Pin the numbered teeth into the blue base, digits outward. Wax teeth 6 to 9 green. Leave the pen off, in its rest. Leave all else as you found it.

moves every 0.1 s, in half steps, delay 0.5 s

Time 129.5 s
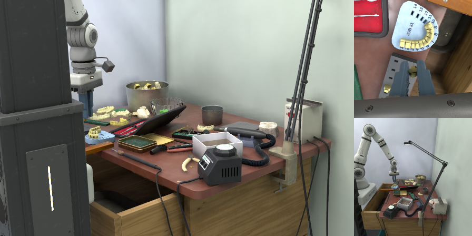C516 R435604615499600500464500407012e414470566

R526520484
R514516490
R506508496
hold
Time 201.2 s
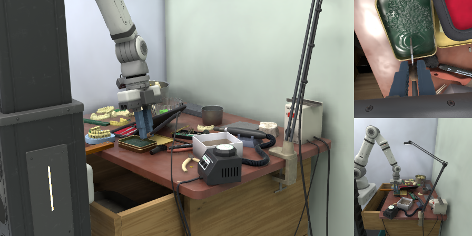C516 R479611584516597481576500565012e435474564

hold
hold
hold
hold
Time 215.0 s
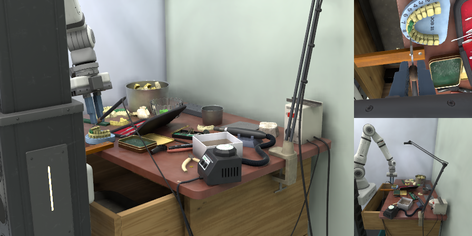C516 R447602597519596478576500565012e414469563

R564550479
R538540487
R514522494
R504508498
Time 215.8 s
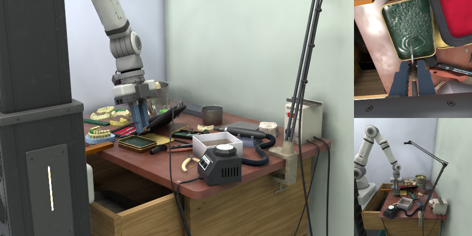C516 R477608586519596478576500565012e432473565

R504504496
R508510490
R512516486
R512518486
R508516490
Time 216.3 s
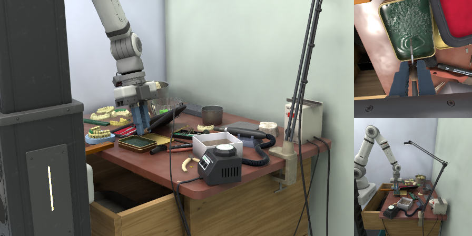C516 R477609586519596478576500565012e432473565

R504512494
R502506500
R500502500
hold
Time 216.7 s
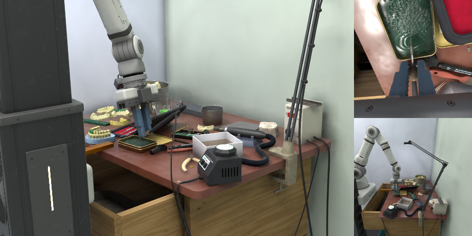C516 R479611584519596478576500565012e435475565

hold
R500500500
hold
hold
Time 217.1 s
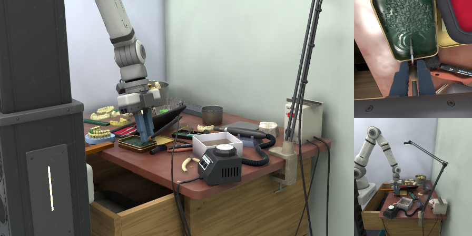C516 R480613583519596478576500565012e436476566

hold
hold
hold
R500502500
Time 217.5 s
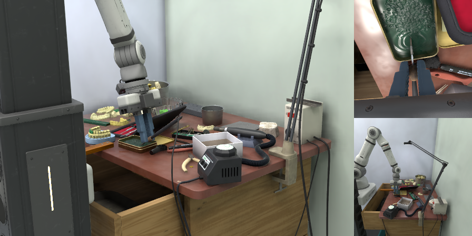C516 R480613583519596478576500565012e436476566

hold
hold
hold
hold
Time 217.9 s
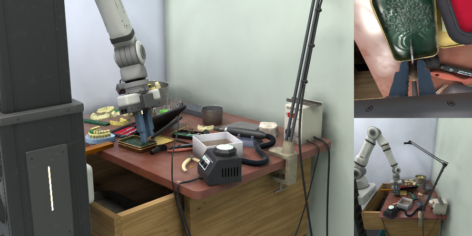C516 R480613583519596478576500565012e436476566

R500496500
R500484500
R498464502
R488436506
R470420515
R435440533
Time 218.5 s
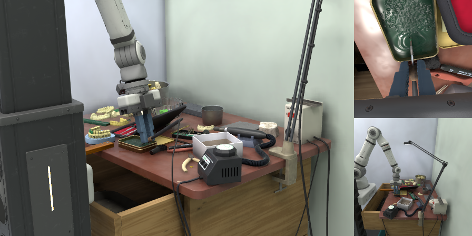C516 R480613583519596478576500565012e436476566

R401476550
R383498560
R381500560
R385502556
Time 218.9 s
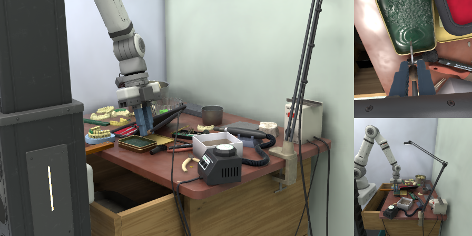C516 R478604584519596478576500565012e428470560

R395504552
R423512539
R452516525
R480514512
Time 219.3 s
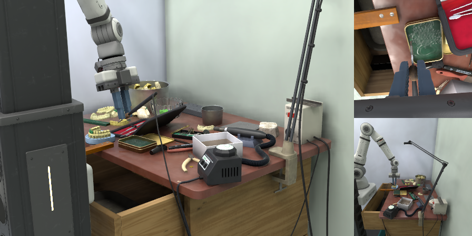C516 R462599592520595477576500565012e419468560

hold
hold
hold
R500500500
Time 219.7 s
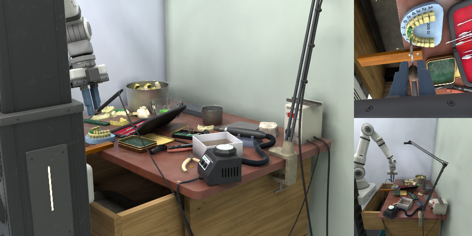C516 R441599602520595478576500565012e411468564

hold
hold
hold
R508506488
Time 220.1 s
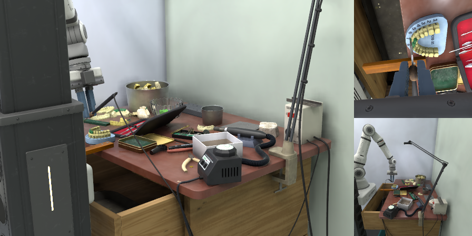C516 R438601604519596478576500565012e411469566

R518512476
R527518466
R527520464
R520520478
R508516492
R502510502
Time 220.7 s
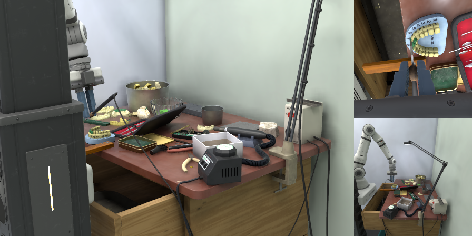C516 R439602603519596478576500565012e411469566

R502506504
R502502504
hold
hold
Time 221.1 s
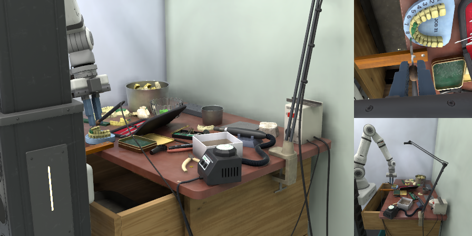C516 R444606597519596478576500565012e414470566

R502500500
hold
hold
hold
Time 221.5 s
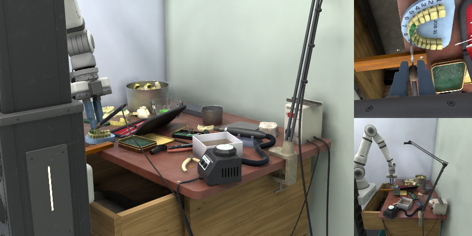C516 R444607597519596478576500565012e415471568

hold
R500500502
hold
hold
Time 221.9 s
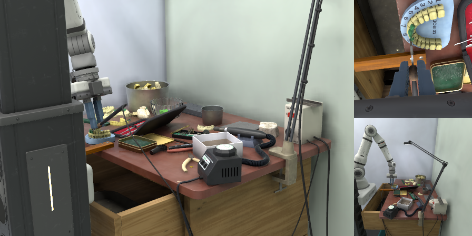C516 R445607598519596478576500565012e416471568

hold
hold
R500482500
R506466498
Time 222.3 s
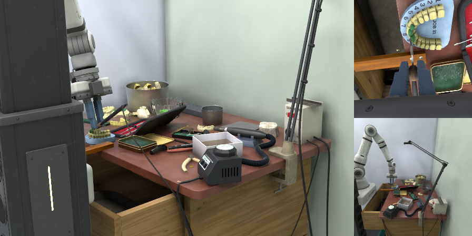C516 R445607598519596478576500565012e416471569

R534458487
R568462475
R599476464
R615494460
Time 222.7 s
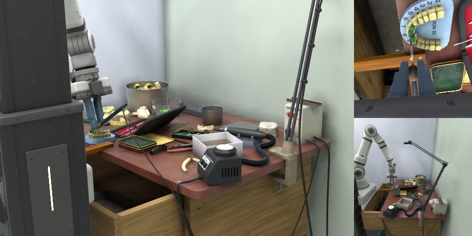C516 R445607598519596478576500565012e416471569

R611524460
R595546466
R564550477
R536540487
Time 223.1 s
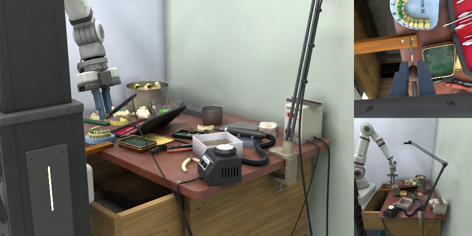C516 R456599593519596478576500565012e417468560

R514522494
hold
hold
hold
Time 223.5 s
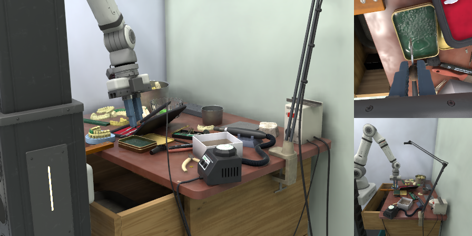C516 R474605587518596478576501565012e427471562

hold
R500502500
R504506496
R508510492
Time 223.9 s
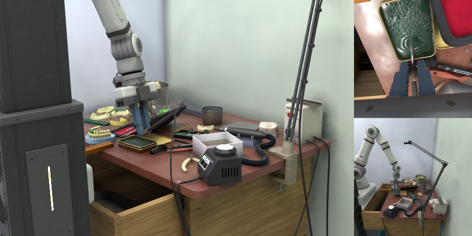C516 R477609586519596478576500565012e432474565

R512514486
R514518484
R510516488
R504512496
R500506500
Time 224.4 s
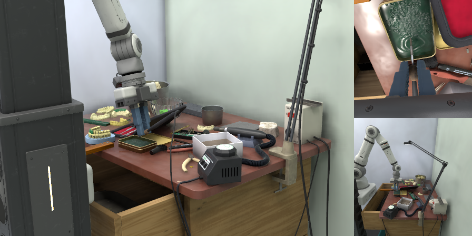C516 R477609586519596477576500565012e433474565

hold
hold
hold
hold
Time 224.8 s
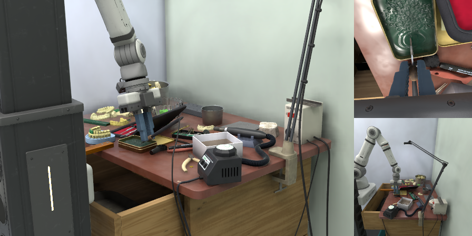C516 R480613583519596478576500565012e436475566

hold
R500500500
hold
hold
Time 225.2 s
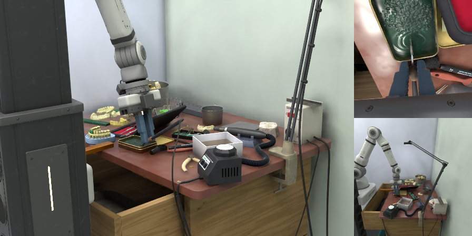C516 R480613583519596478576500565012e437476566

R500502500
hold
hold
hold
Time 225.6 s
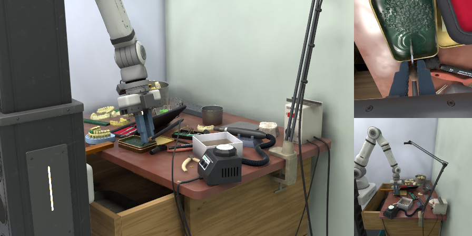C516 R480614583519596478576500565012e437476566

R498484500
R498464500
R490434504
R476420512
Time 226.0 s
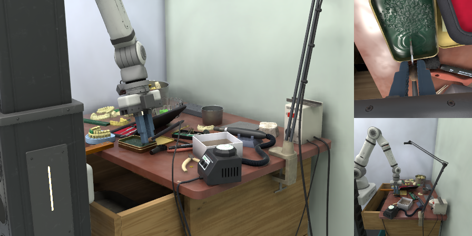C516 R480614583519596478576500565012e437476566

R441440533
R407474548
R387498558
R385502558
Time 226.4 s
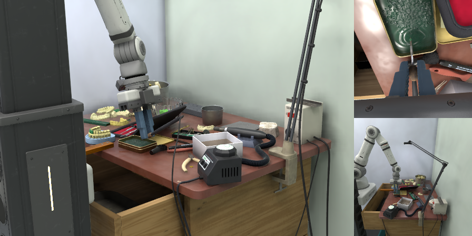C516 R479607583519596478576500565012e432473562

R389502556
R399504552
R427510537
R456516523
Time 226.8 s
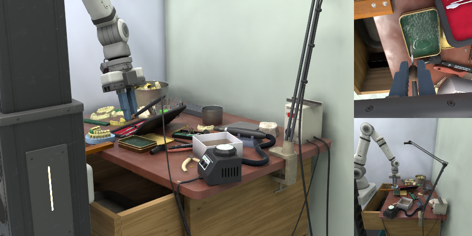C516 R463599592520595477576500565012e420469560

R482514510
hold
hold
R500500500
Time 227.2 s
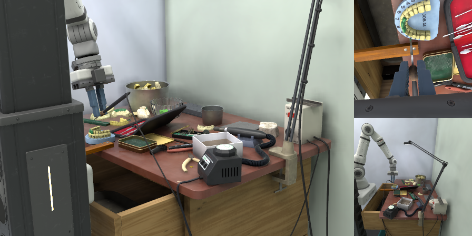C516 R443600601520595477576500565012e412469564

hold
R500500498
R510506488
R520512476
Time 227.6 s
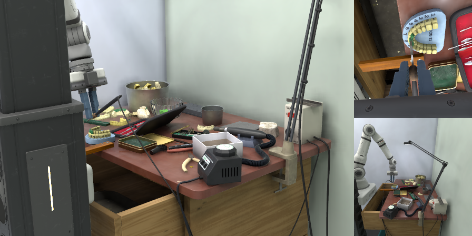C516 R441602603519596478576500565012e412469566

R525518466
R527520466
R520518478
R508516492
R502510502
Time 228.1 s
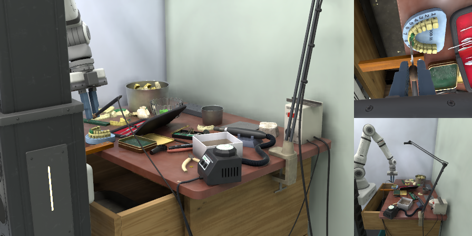C516 R441602602519596478576500565012e412469566

R500506506
hold
R500502502
hold
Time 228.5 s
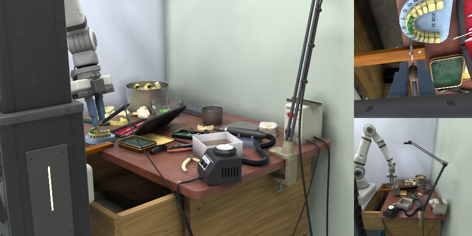C516 R446606596519596478576500565012e416470566

hold
R500500502
hold
hold
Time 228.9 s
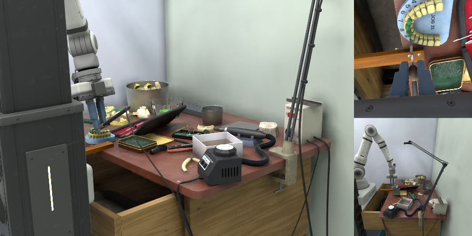C516 R446608597519596478576500565012e417471568

hold
hold
hold
hold
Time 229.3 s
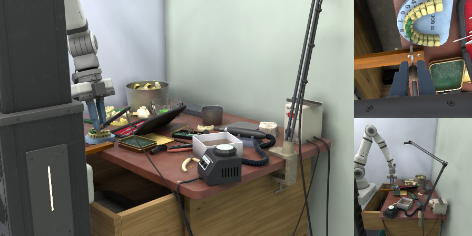C516 R447608597519596478576500565012e417471569

hold
hold
R500484500
R506468500
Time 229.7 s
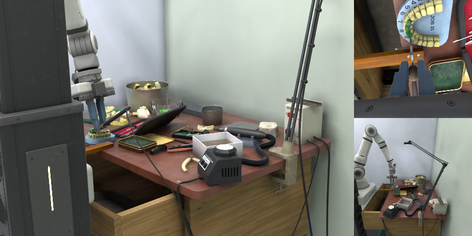C516 R446608597519596478576500565012e417471569

R532456489
R562460477
R595474466
R611494460
R607524462
R587546468
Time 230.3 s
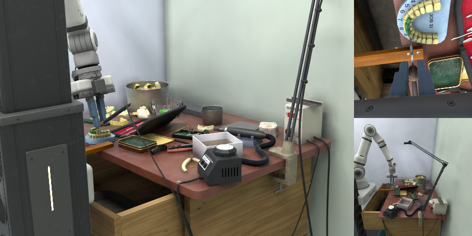C516 R447605597519596478576500565012e416470566

R558550479
R534540489
R514522496
hold
